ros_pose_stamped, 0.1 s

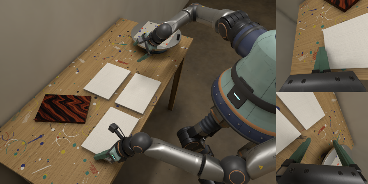R 367 -473 112, 36 -50 -79, -3 -85 53, 80. L 675 -17 24, 65 -31 -69, -68 -64 -36, 0. Camera 640 346 795, -21 -62 -76, -95 31 1
right_pose: {position: {x: 0.3666, y: -0.4732, z: 0.1124}, orientation: {x: 0.945, y: 0.038, z: 0.178, w: 0.273}}
right_gripper: {position: 0.0800}
left_pose: {position: {x: 0.6750, y: -0.0170, z: 0.0241}, orientation: {x: -0.817, y: 0.423, z: -0.392, w: 0.015}}
left_gripper: {position: 0.0000}

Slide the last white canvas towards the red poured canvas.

right_pose: {position: {x: 0.3668, y: -0.4731, z: 0.1124}, orientation: {x: 0.945, y: 0.038, z: 0.178, w: 0.273}}
left_pose: {position: {x: 0.6795, y: -0.0111, z: 0.0341}, orientation: {x: -0.817, y: 0.424, z: -0.392, w: 0.015}}
left_gripper: {position: 0.0002}
